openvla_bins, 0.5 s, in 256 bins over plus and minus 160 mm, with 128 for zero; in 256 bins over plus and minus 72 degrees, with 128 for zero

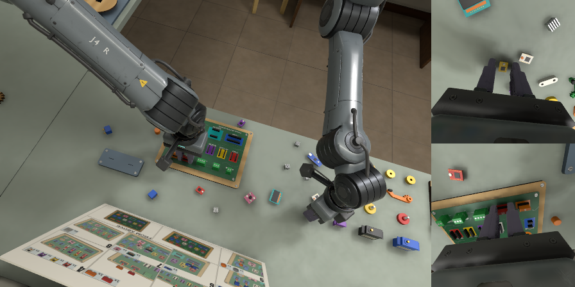R -78 33 724, -8 45 89, -95 -30 6, 18. L 255 175 698, -8 45 89, 81 -49 32, 30. Base. Camera 703, 8 -45 -89

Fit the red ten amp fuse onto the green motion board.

128 128 128 127 127 128 89 128 130 130 128 128 127 0 128 128 128
